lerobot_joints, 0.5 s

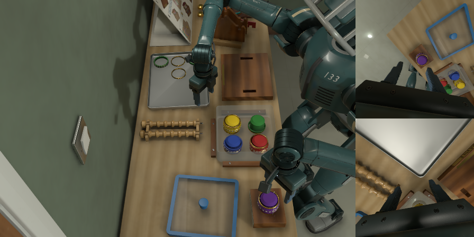R joints 115 50 -113 109 -76 81 -62, 435 -217 84, 1 1 -100, -88 -47 -1, 72. L joints 133 52 -112 90 -65 103 -130, 450 309 247, -1 0 -100, 25 -97 0, 60. Torso joints 254. Base. Camera 816 716 1209, -17 -60 -78, -92 37 -8
{"right_j1.pos": 115.0, "right_j2.pos": 49.5, "right_j3.pos": -113.4, "right_j4.pos": 109.3, "right_j5.pos": -76.1, "right_j6.pos": 80.7, "right_j7.pos": -62.4, "right_grip.pos": 66, "left_j1.pos": 132.6, "left_j2.pos": 52.5, "left_j3.pos": -112.1, "left_j4.pos": 90.2, "left_j5.pos": -64.7, "left_j6.pos": 103.1, "left_j7.pos": -130.1, "left_grip.pos": 55, "t1.pos": 253.8, "forward.pos": 0.0, "left.pos": 0.0, "turn_left.pos": 0.0}

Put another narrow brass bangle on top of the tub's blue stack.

{"right_j1.pos": 115.7, "right_j2.pos": 63.5, "right_j3.pos": -118.1, "right_j4.pos": 103.9, "right_j5.pos": -80.7, "right_j6.pos": 82.5, "right_j7.pos": -79.8, "right_grip.pos": 66, "left_j1.pos": 132.5, "left_j2.pos": 52.5, "left_j3.pos": -112.1, "left_j4.pos": 90.4, "left_j5.pos": -64.7, "left_j6.pos": 103.0, "left_j7.pos": -130.0, "left_grip.pos": 55, "t1.pos": 254.7, "forward.pos": 0.0, "left.pos": 0.0, "turn_left.pos": 0.0}
